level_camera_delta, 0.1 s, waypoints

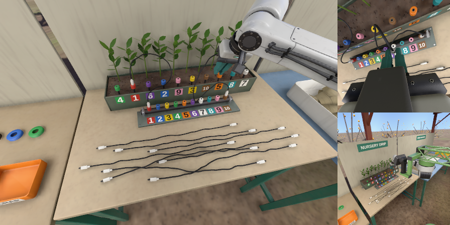R 193 312 476, -14 91 39, 99 15 2, 11. Base. Head -12 50. Camera 537, 0 77 64, 100 0 0

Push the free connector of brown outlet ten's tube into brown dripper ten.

R501512522508495495489 B500500500 E501500
